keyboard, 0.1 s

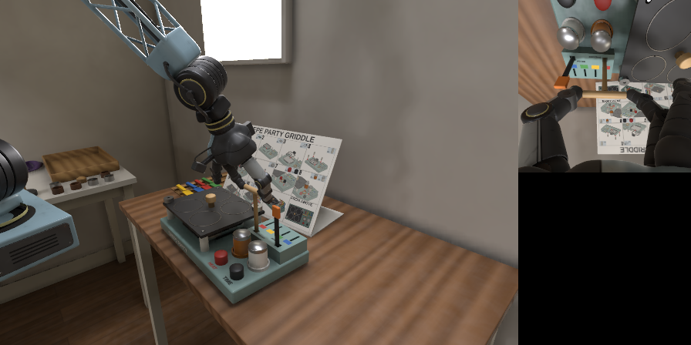R -26 286 675, 31 91 27, -62 -2 79, 77, tips 0 -51 176, 30 116 164, 0 49 178, -30 116 164. Base. Camera 484, -1 34 94, 100 3 0

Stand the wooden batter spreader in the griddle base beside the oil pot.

> a1 s1 x2 thumb 0 -1 0 middle 0 3 0
